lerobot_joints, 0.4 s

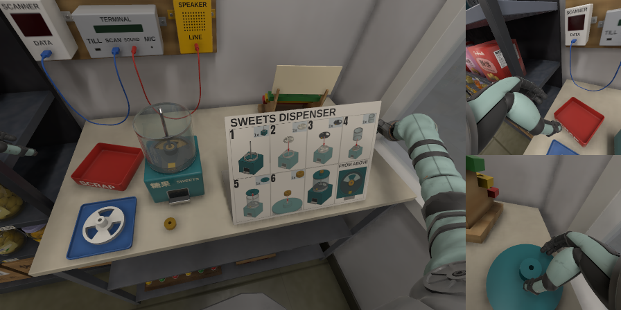R joints 24 57 15 47 82 -59 25, 510 -674 45, 30 32 -90, 73 -68 0, 59, tips 13 5 105, 18 73 105, 3 80 105. L joints 48 62 -17 132 88 -126 153, 497 239 287, 40 -40 -82, -70 -71 0, 46, tips 13 -10 105, 18 -68 105, 3 -69 105. Torso joints 245. Base. Head -19 42. Camera 136 -29 568, 61 -24 -75, -32 -95 4
{"right_j1.pos": 23.8, "right_j2.pos": 57.3, "right_j3.pos": 15.3, "right_j4.pos": 47.4, "right_j5.pos": 81.6, "right_j6.pos": -58.5, "right_j7.pos": 24.7, "right_grip.pos": 74, "right_thumb_x.pos": 12.6, "right_thumb_y.pos": 4.7, "right_thumb_z.pos": 104.6, "right_index_x.pos": 17.6, "right_index_y.pos": 73.5, "right_index_z.pos": 105.3, "right_middle_x.pos": 2.6, "right_middle_y.pos": 79.8, "right_middle_z.pos": 104.7, "left_j1.pos": 48.1, "left_j2.pos": 62.1, "left_j3.pos": -16.7, "left_j4.pos": 132.0, "left_j5.pos": 87.8, "left_j6.pos": -125.7, "left_j7.pos": 153.4, "left_grip.pos": 57, "left_thumb_x.pos": 12.5, "left_thumb_y.pos": -9.6, "left_thumb_z.pos": 104.7, "left_index_x.pos": 17.8, "left_index_y.pos": -68.3, "left_index_z.pos": 105.4, "left_middle_x.pos": 3.5, "left_middle_y.pos": -68.8, "left_middle_z.pos": 105.3, "t1.pos": 244.9, "forward.pos": 0.0, "left.pos": 0.0, "turn_left.pos": 0.0, "pan.pos": -19.0, "tilt.pos": 42.0}

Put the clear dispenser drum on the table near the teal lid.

{"right_j1.pos": 26.5, "right_j2.pos": 64.3, "right_j3.pos": 17.6, "right_j4.pos": 50.4, "right_j5.pos": 87.5, "right_j6.pos": -68.1, "right_j7.pos": 28.6, "right_grip.pos": 70, "right_thumb_x.pos": 12.1, "right_thumb_y.pos": 4.3, "right_thumb_z.pos": 104.5, "right_index_x.pos": 17.6, "right_index_y.pos": 73.5, "right_index_z.pos": 105.3, "right_middle_x.pos": 3.4, "right_middle_y.pos": 74.9, "right_middle_z.pos": 104.8, "left_j1.pos": 48.1, "left_j2.pos": 62.1, "left_j3.pos": -16.7, "left_j4.pos": 132.0, "left_j5.pos": 87.8, "left_j6.pos": -125.7, "left_j7.pos": 153.4, "left_grip.pos": 58, "left_thumb_x.pos": 12.2, "left_thumb_y.pos": -10.4, "left_thumb_z.pos": 103.9, "left_index_x.pos": 17.7, "left_index_y.pos": -68.9, "left_index_z.pos": 105.4, "left_middle_x.pos": 3.5, "left_middle_y.pos": -69.1, "left_middle_z.pos": 105.0, "t1.pos": 245.0, "forward.pos": -0.1, "left.pos": 0.1, "turn_left.pos": 0.0, "pan.pos": -18.9, "tilt.pos": 42.0}
